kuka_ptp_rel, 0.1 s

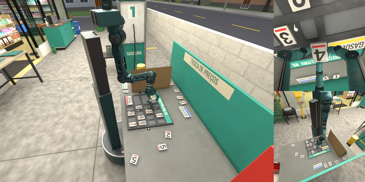R joints 47 -4 115 -33 -109 -83, 255 -243 62, 23 -6 -97, 87 47 17, 44, tips 0 -31 152, 26 15 152, -26 15 152. Torso joints 811. Base. Camera -264 -940 819, 37 71 -60, 88 -48 -2

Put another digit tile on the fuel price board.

PTP_REL {A1 0.14, A2 -0.04, A3 -1.86, A4 -1.95, A5 0.72, A6 -2.06}
GRIP(28.9)
SET_index({index_x 0.9, index_y -0.1, index_z -0.6})
